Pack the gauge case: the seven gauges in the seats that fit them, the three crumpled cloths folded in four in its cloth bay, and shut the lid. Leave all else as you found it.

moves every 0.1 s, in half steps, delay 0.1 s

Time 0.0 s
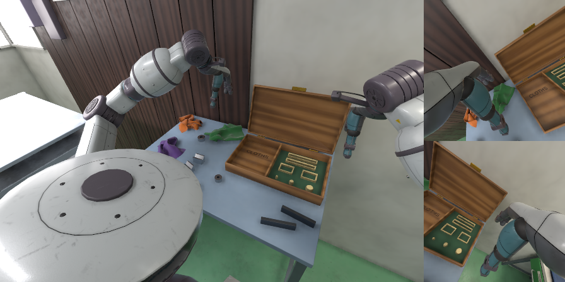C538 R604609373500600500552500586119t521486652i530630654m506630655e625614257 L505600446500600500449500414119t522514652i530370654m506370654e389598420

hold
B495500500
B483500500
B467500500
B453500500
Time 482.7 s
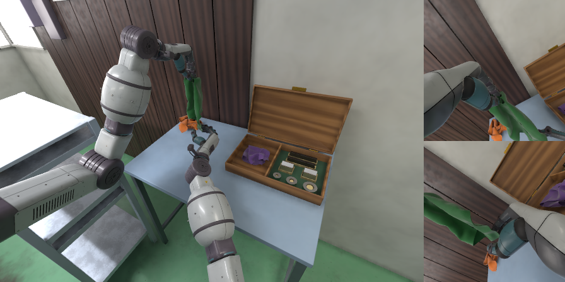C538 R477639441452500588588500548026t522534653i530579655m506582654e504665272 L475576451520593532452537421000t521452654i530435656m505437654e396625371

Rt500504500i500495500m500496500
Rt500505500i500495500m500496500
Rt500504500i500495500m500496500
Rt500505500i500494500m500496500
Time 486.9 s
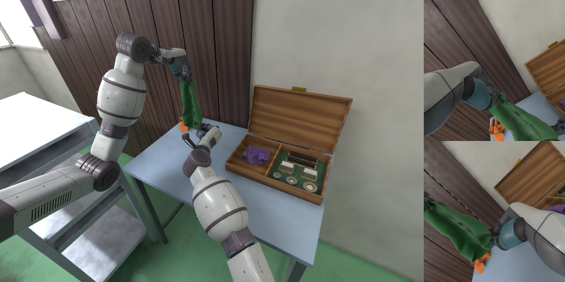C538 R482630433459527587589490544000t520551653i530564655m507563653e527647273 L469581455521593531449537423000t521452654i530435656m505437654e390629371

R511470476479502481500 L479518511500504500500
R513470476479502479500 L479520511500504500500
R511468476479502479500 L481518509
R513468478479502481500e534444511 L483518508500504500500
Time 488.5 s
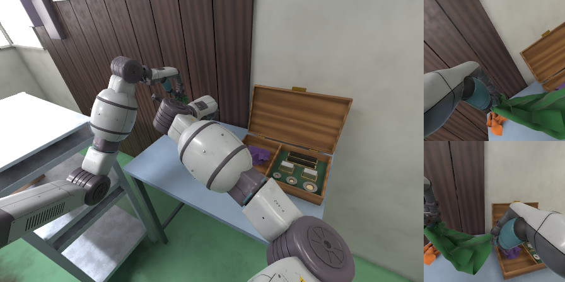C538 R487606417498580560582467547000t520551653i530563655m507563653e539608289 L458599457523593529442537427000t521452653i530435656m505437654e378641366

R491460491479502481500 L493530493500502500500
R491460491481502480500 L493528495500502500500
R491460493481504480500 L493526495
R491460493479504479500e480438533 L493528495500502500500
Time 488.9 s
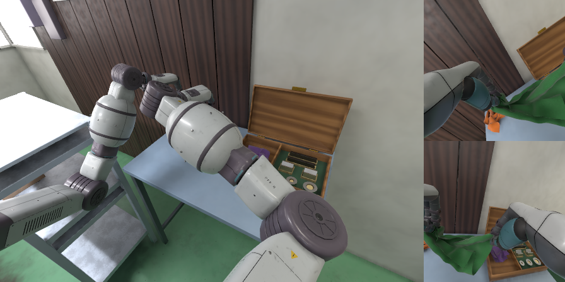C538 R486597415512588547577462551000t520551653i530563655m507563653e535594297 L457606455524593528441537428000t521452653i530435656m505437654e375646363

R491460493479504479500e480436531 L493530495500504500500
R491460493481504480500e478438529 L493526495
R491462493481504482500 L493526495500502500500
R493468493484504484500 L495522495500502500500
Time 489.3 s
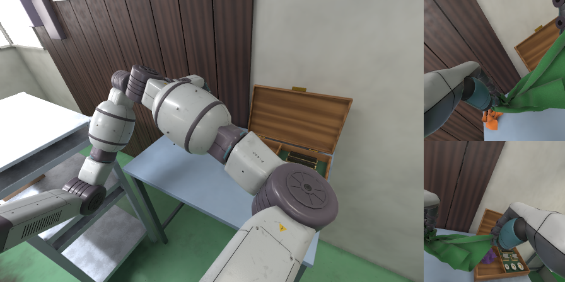C538 R485590413525590535574459554000t520552653i530563655m507564653e532585302 L456611454524593528440537429000t521452653i530435656m505437654e373649361

R495478495488502488500 L497516496
R495488497493500493500
hold
hold
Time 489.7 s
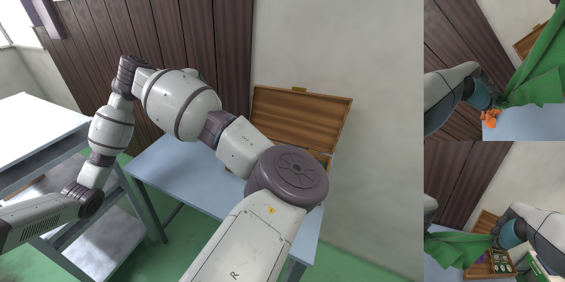C538 R484585412533590527571457556000t520551653i530563655m507564653e528578305 L455614454524593528439537430000t521452653i530435656m505437654e372651359

hold
hold
hold
hold
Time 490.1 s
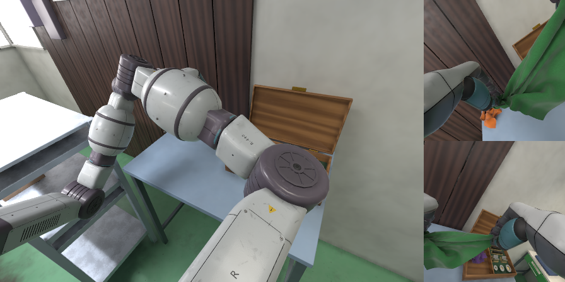C538 R484585412533590527571457556000t520551653i530563655m507564653e528578305 L455614454524593528439537430000t521452653i530435656m505437654e372651359

hold
hold
hold
hold
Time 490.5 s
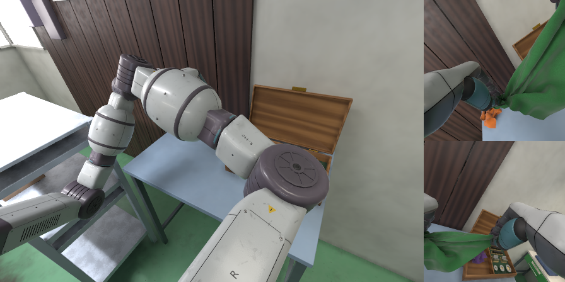C538 R484585412533590527571457556000t520551653i530563655m507564653e528578305 L455614454524593528439537430000t521452653i530435656m505437654e372651359

hold
hold
hold
hold
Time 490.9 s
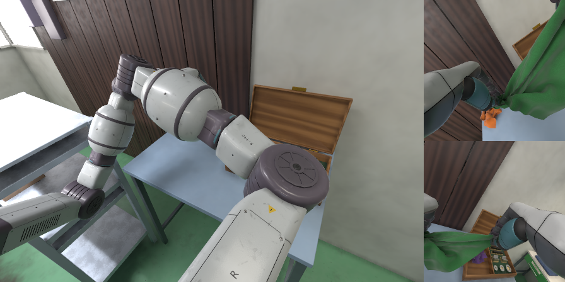C538 R484585412533590527571457556000t520551653i530563655m507564653e528578305 L455614454524593528439537430000t521452653i530435656m505437654e372651359

hold
hold
hold
hold
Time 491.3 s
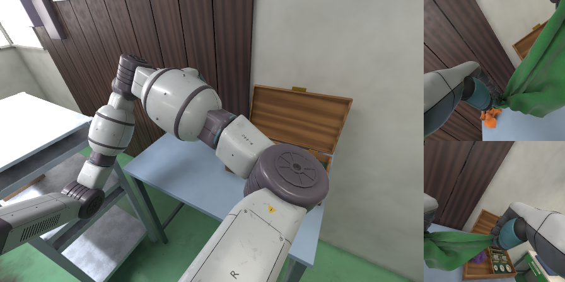C538 R484585412533590527571457556000t520551653i530563655m507564653e528578305 L455614454524593528439537430000t521452653i530435656m505437654e372651359

hold
hold
hold
hold
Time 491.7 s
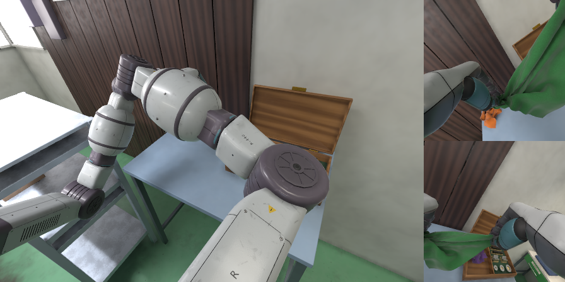C538 R484585412533590527571457556000t520551653i530563655m507564653e528578305 L455614454524593528439537430000t521452653i530435656m505437654e372651359

hold
hold
Lt505466485i498525489m501509495
Lt503483493i499509496m501497498
Lt501512499i500484500m500482500
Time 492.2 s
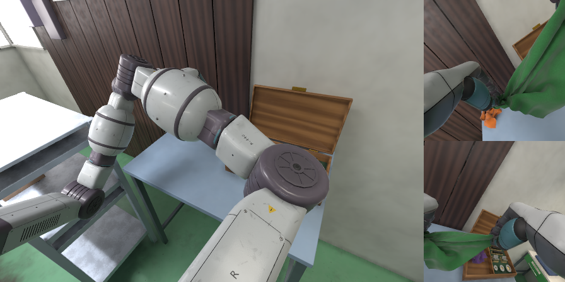C538 R484585412533590527571457556000t520551653i530563655m507564653e528578305 L455614454524593528439537430000t521452653i530435656m505437654e372651359

Lt500527500i500470499m500469500
Lt500532500i499470498m500472500
Lt500521500i499481499m500483500
Lt500507500i500494500m500495500
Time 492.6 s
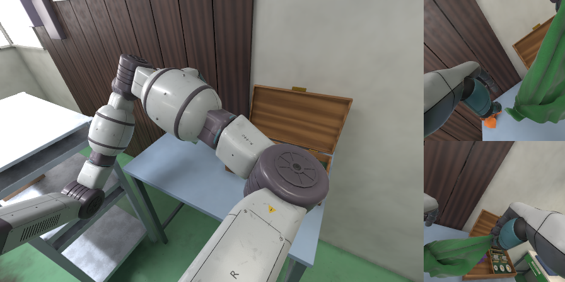C538 R484585412533590527571457556000t520551653i530563655m507564653e528578305 L455614454524593528439537430044t521473653i530410655m505409654e372651359

hold
Li500501500
Lt500499500i500501500
hold
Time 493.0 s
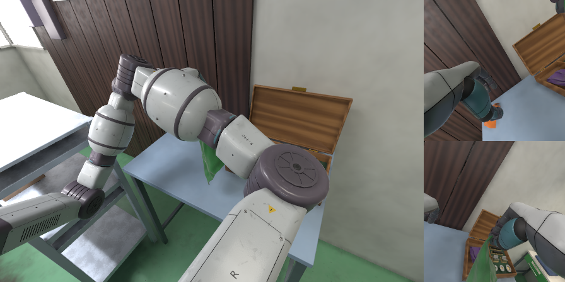C538 R484585412533590527571457556000t520551653i530563655m507564653e528578305 L455614454524593528439537430057t521481653i530404655m505404654e372651359

hold
hold
hold
hold
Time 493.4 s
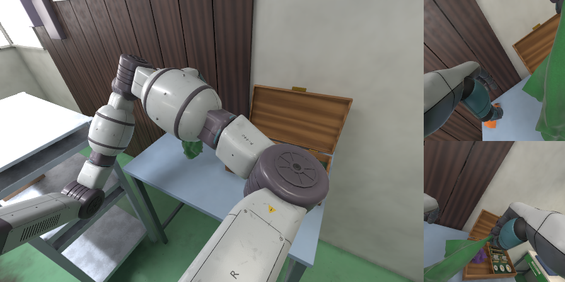C538 R484585412533590527571457556000t520551653i530563655m507564653e528578305 L455614454524593528439537430056t521480653i530404655m505404654e372651359

hold
hold
hold
hold
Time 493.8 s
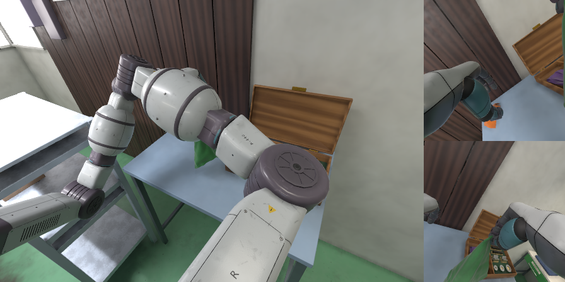C538 R484585412533590527571457556000t520551653i530563655m507564653e528578305 L455614454524593528439537430056t521480653i530404655m505404654e372651359

hold
hold
hold
hold
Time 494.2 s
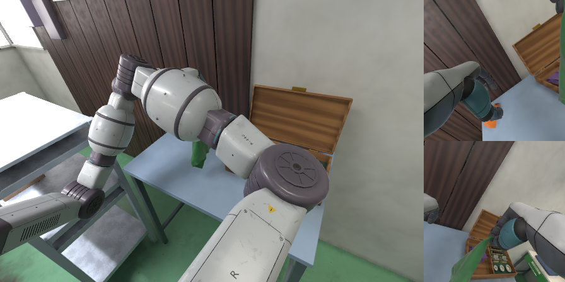C538 R484585412533590527571457556000t520551653i530563655m507564653e528578305 L455614454524593528439537430056t521480653i530404655m505404654e372651359

hold
hold
hold
hold
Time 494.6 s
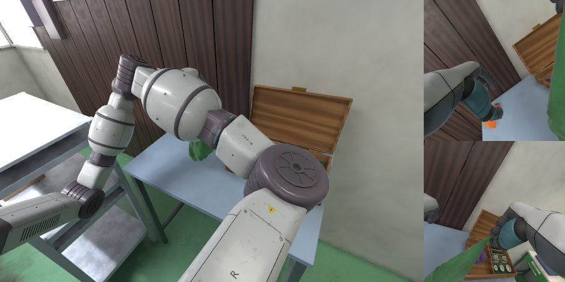C538 R484585412533590527571457556000t520551653i530563655m507564653e528578305 L455614454524593528439537430056t521480653i530404655m505404654e372651359

hold
hold
hold
hold
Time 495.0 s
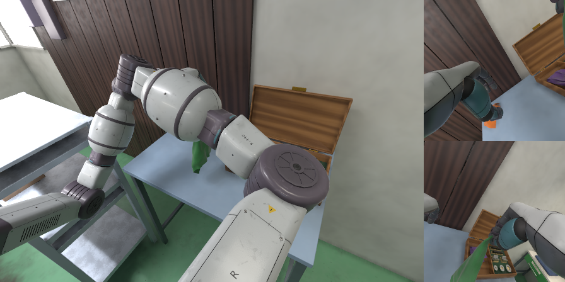C538 R484585412533590527571457556000t520551653i530563655m507564653e528578305 L455614454524593528439537430056t521480653i530404655m505404654e372651359

hold
hold
hold
hold
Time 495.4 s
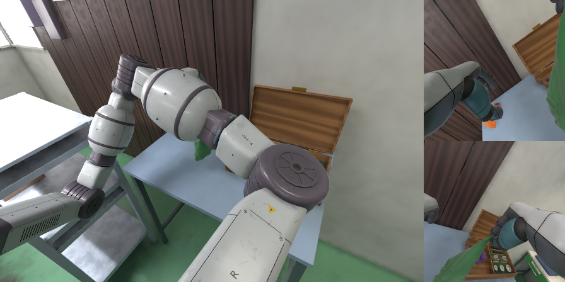C538 R484585412533590527571457556000t520551653i530563655m507564653e528578305 L455614454524593528439537430056t521480653i530404655m505404654e372651359

hold
hold
hold
hold
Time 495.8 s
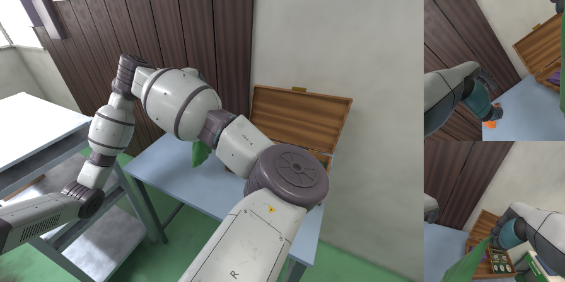C538 R484585412533590527571457556000t520551653i530563655m507564653e528578305 L455614454524593528439537430056t521480653i530404655m505404654e372651359

hold
hold
hold
hold
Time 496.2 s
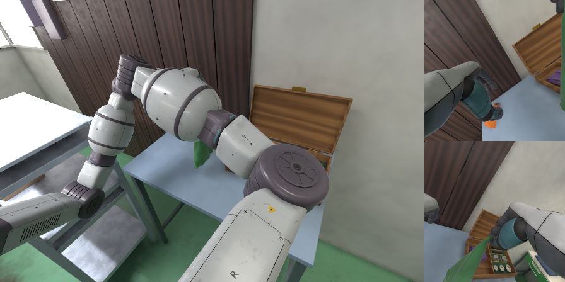C538 R484585412533590527571457556000t520551653i530563655m507564653e528578305 L455614454524593528439537430056t521480653i530404655m505404654e372651359

hold
hold
hold
hold
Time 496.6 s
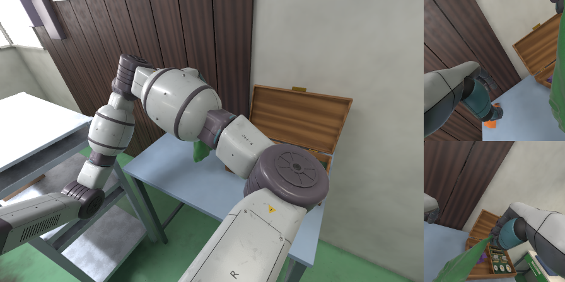C538 R484585412533590527571457556000t520551653i530563655m507564653e528578305 L455614454524593528439537430056t521480653i530404655m505404654e372651359

hold
hold
hold
hold
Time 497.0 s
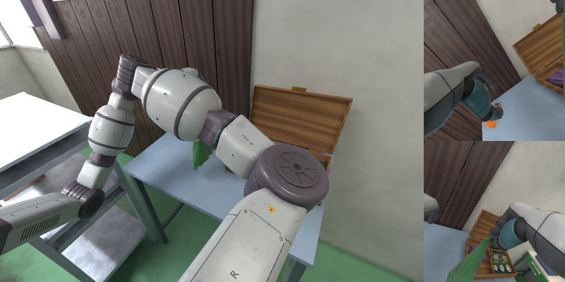C538 R484585412533590527571457556000t520551653i530563655m507564653e528578305 L455614454524593528439537430056t521480653i530404655m505404654e372651359

hold
hold
hold
hold
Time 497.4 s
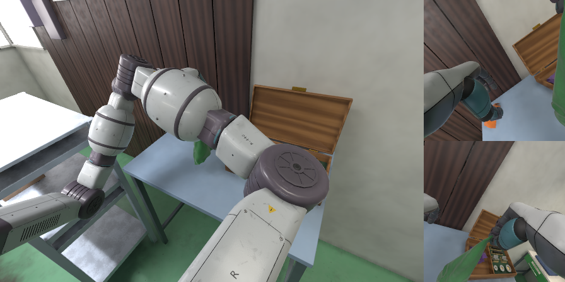C538 R484585412533590527571457556000t520551653i530563655m507564653e528578305 L455614454524593528439537430056t521480653i530404655m505404654e372651359

hold
hold
hold
hold
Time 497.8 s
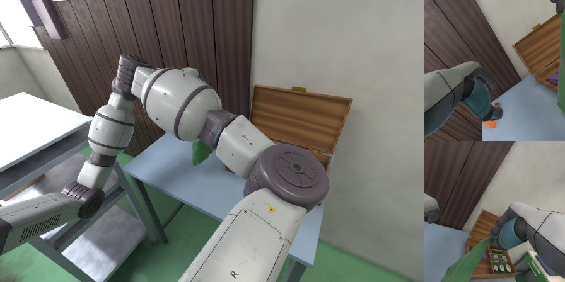C538 R484585412533590527571457556000t520551653i530563655m507564653e528578305 L455614454524593528439537430056t521480653i530404655m505404654e372651359

hold
hold
hold
hold
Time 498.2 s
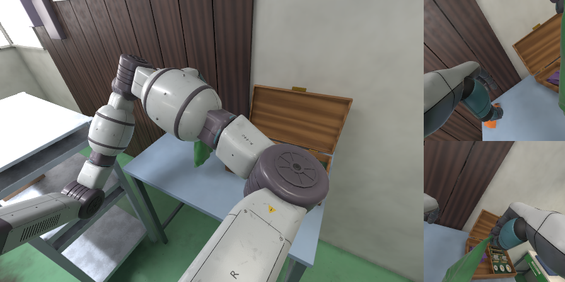C538 R484585412533590527571457556000t520551653i530563655m507564653e528578305 L455614454524593528439537430056t521480653i530404655m505404654e372651359

hold
hold
hold
hold
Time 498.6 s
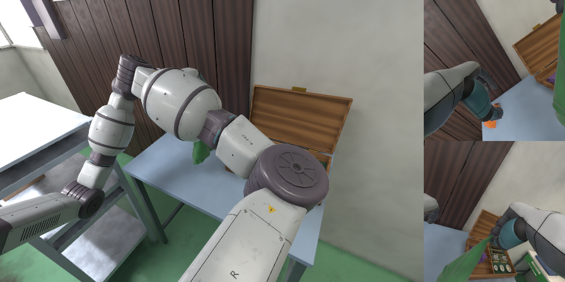C538 R484585412533590527571457556000t520551653i530563655m507564653e528578305 L455614454524593528439537430056t521480653i530404655m505404654e372651359

hold
hold
hold
hold
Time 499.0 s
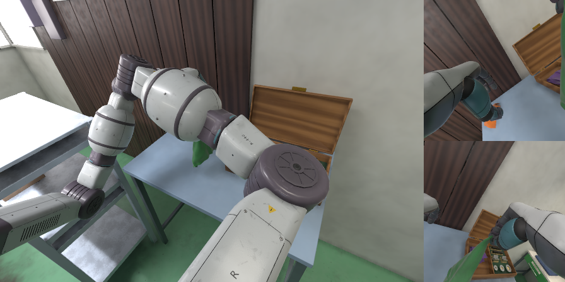C538 R484585412533590527571457556000t520551653i530563655m507564653e528578305 L455614454524593528439537430056t521480653i530404655m505404654e372651359

hold
hold
hold
hold
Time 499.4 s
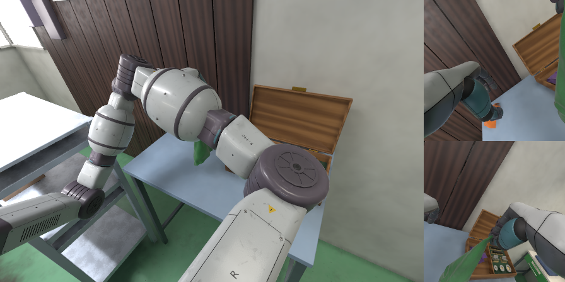C538 R484585412533590527571457556000t520551653i530563655m507564653e528578305 L455614454524593528439537430056t521480653i530404655m505404654e372651359

hold
hold
hold
hold
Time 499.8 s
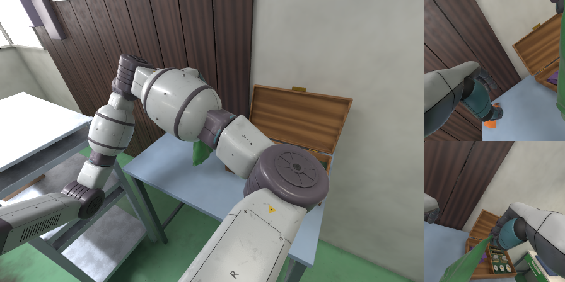C538 R484585412533590527571457556000t520551653i530563655m507564653e528578305 L455614454524593528439537430056t521480653i530404655m505404654e372651359

hold
hold
hold
hold
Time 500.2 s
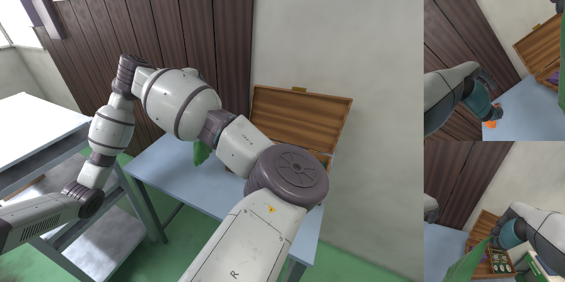C538 R484585412533590527571457556000t520551653i530563655m507564653e528578305 L455614454524593528439537430056t521480653i530404655m505404654e372651359

hold
hold
hold
R501502504 L495504495497504494500
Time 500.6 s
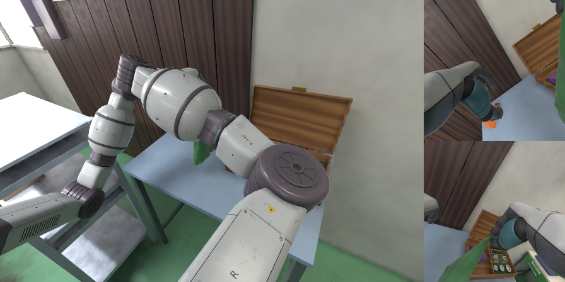C538 R484585412533590527571457556000t520551653i530563655m507564653e528578305 L455614454524593528439537430056t521480653i530404655m505404654e372651359

R501502506 L491506491495506491500
R501502510 L484510488494510485500
R502502512 L482508484491512479500
R502504512 L481514480489512477500
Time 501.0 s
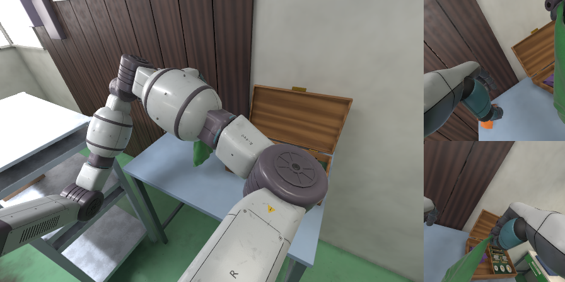C538 R484586413533590527571457556000t520551653i530563655m507564653e528578306 L453615451533592523438539432056t521480653i530404655m505404654e369655356

R502504512 L483512480489514477500
R504502512 L483514480489514477500
R504504514 L481512480489514477500
R502504514 L481514480487514478500
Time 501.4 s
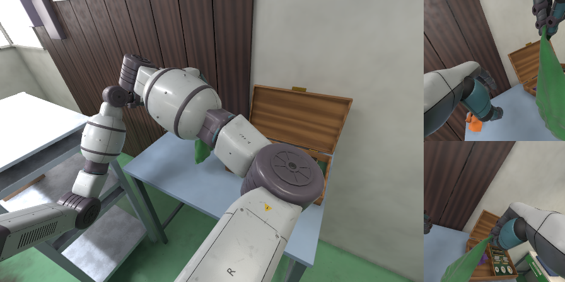C538 R485586416533590527571457556000t520551653i530563655m507564653e527578306 L450618447549586512439544434056t521480653i530404655m505404654e367660351

R502504514 L481514482487514478500
R502502512 L484516484489512477500
R502504512 L486514484489510477500
R504502512 L488516484487500480500
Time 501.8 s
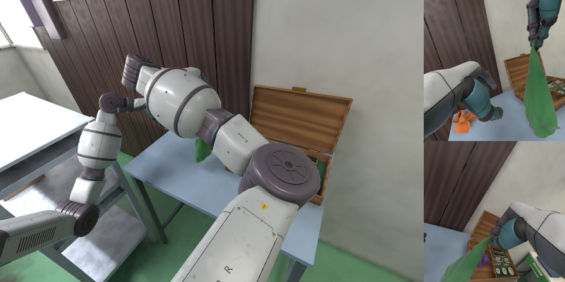C538 R485587418533591527571457557000t520551653i530563655m507564653e525579307 L447620442563578500441549436056t521480653i530404655m505404654e366665346

R504504514 L488514486486488484500
R504502512 L490516485486482486500
R502504512e496494503 L492514485486480486500e522532453
R502502512 L492516487484480486500e520532453
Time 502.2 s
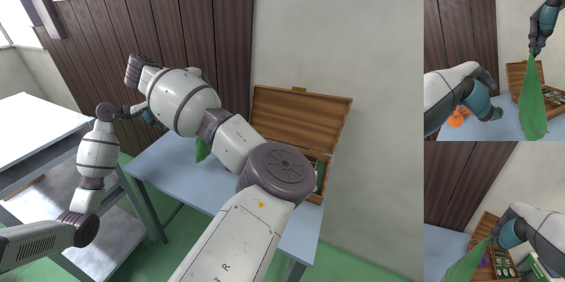C538 R486588421533590527571457557000t520551653i530563655m507564653e524579308 L446623439572569499452549427056t521480653i530404655m505404654e369672337

R502502512 L494514487484480486500e500528458
R502504514 L492516487486480488500e478528461
R502502514 L492516487486480488500e484526458
R502504512 L490514485486480486500e486526458
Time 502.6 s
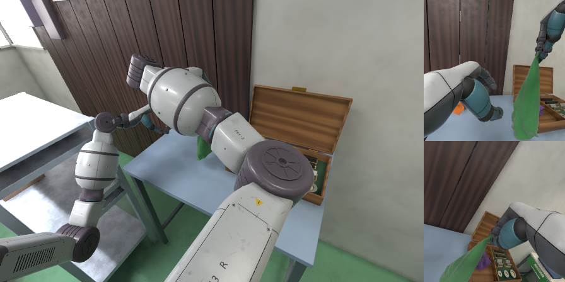C538 R486588424533590527571457557000t520551653i530563655m507564653e523578309 L444625436578562503468544416056t521480653i530404655m505404654e367677329

R504504512 L494512485486480486500e480524458
R504504512 L494516485486480486500e472522461
R502500514 L494514487486480486500e473520463
R502504514 L492516487486480486500e475520463
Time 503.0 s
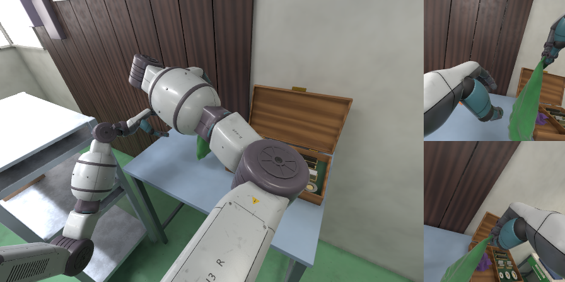C538 R487589426533590527571457557000t520551653i530563655m507564653e522578310 L443628434584554509485538409056t521480653i530404655m505404654e362682321

R502504514 L492514487486480486500e479518463
R502502512 L494516485486480486500e485516462
R504502512 L494514485486480486500e489516461
R504504512 L494516485486480486500e493516463
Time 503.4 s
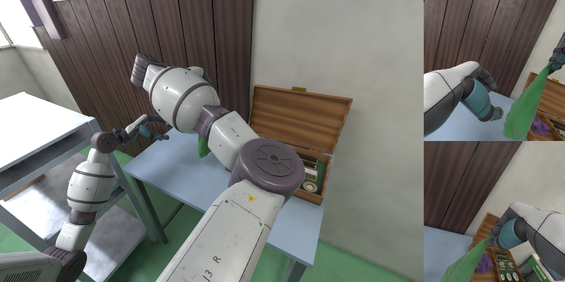C538 R487590429533590527571457557000t520551653i530563655m507564653e521578311 L442631431587547516502529404056t521480653i530404655m505404654e359685313

R502504512 L494514487486480486500e495514464
R502504512 L494514487486480486500e499514466
R502502514 L494514487486480486500e503512465
R504504514 L496516484486480488500e505512465
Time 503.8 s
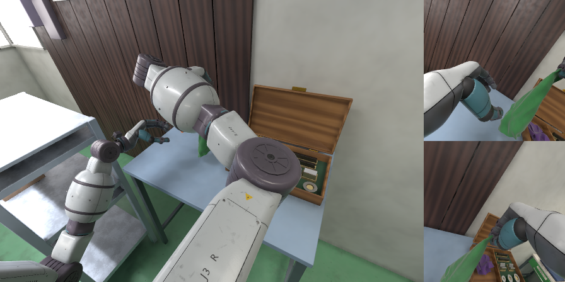C538 R488591431533590527571457557000t520551653i530563655m507564653e519578312 L440633429589540524519518403056t521480653i530404655m505404654e359688306

R502502512 L496514484486480488500e507512467
R504504512 L494516485486480486500e509512466
R502504512 L496514486486480486500e512510468
R501502510 L496510488488484489500e511506474
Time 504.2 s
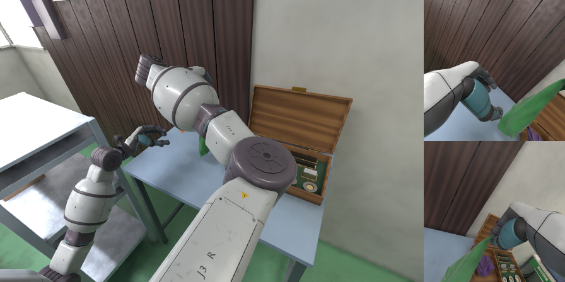C538 R488591434533591526571457557000t520551653i530563655m507564653e518578312 L439636426588534532532507405056t521480653i530404655m505404654e360690301

R501502506 L497508492493488493500e508504483
R501502504 L497506496495494497500e503504492
hold
hold
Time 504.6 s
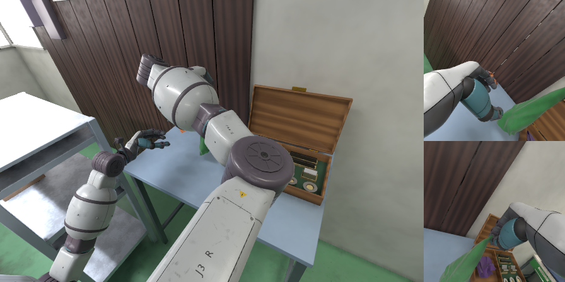C538 R488592435533590527571457557000t520551653i530563655m507564653e517578313 L438637425587531538541499409056t521480653i530404655m505404654e361691297

hold
hold
hold
hold
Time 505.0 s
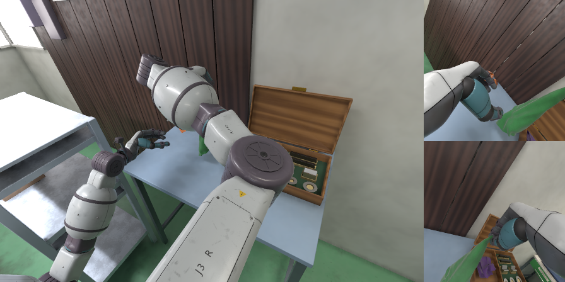C538 R488592435533590527571457557000t520551653i530563655m507564653e517578313 L438637425587531538540499409056t521480653i530404655m505404654e361691297

hold
hold
hold
hold
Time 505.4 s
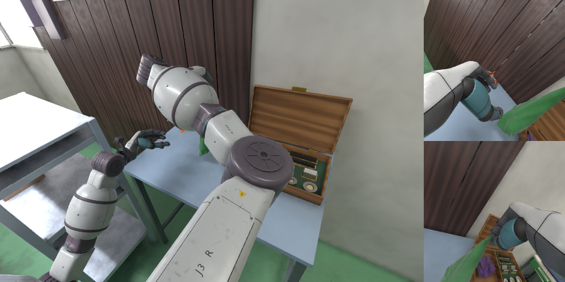C538 R488592435533590527571457557000t520551653i530563655m507564653e517578313 L438637425587531538540499409056t521480653i530404655m505404654e361691297

hold
hold
hold
hold
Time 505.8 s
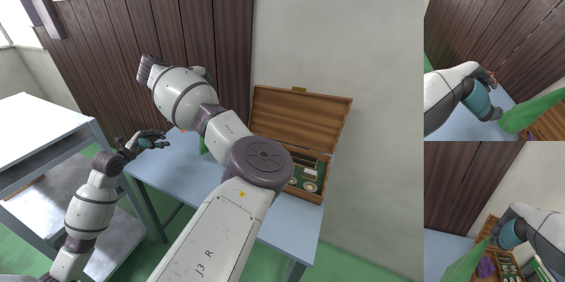C538 R488592435533590527571457557000t520551653i530563655m507564653e517578313 L438637425587531538540499409056t521480653i530404655m505404654e361691297

hold
hold
hold
hold
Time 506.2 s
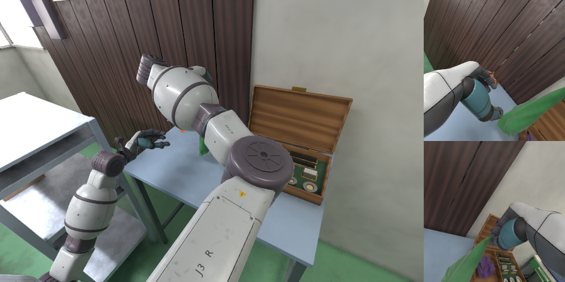C538 R488592435533590527571457557000t520552653i530563655m507564653e517578313 L438637425587531538540499409056t521480653i530404655m505404654e361691297

hold
hold
hold
hold
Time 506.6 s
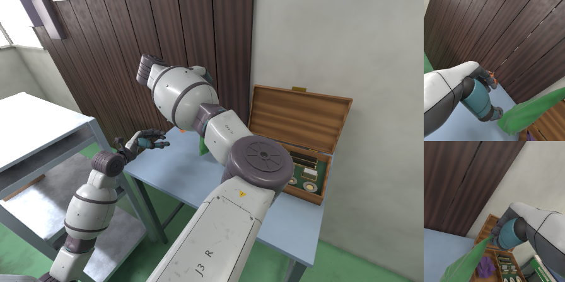C538 R488592435533590527571457557000t520551653i530563655m507564653e517578313 L438637425587531538540499409056t521480653i530404655m505404654e361691297

hold
hold
hold
hold
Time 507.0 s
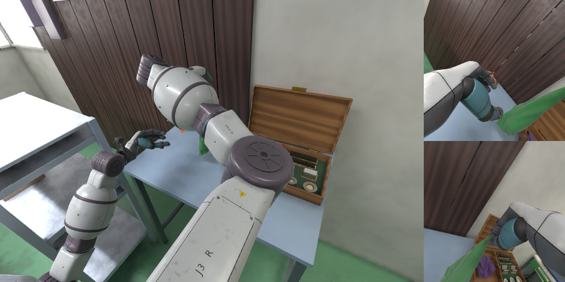C538 R488592435533590527571457557000t520552653i530563655m507564653e517578313 L438637425587531538540499409056t521480653i530404655m505404654e361691297

R502498498500496500500
R502494498498488500500
R503490495496480499500
R503488494496476499500
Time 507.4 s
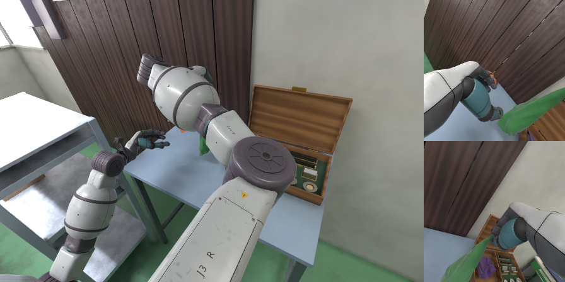C538 R488591435532591528567458561000t520552653i530563655m507564653e520578311 L438637425587531538540499408056t521480653i530404655m505404654e361691297

R503486492496472499500
R501488494496472499500
R503488494496472499500e535492473
R501488494494472499500
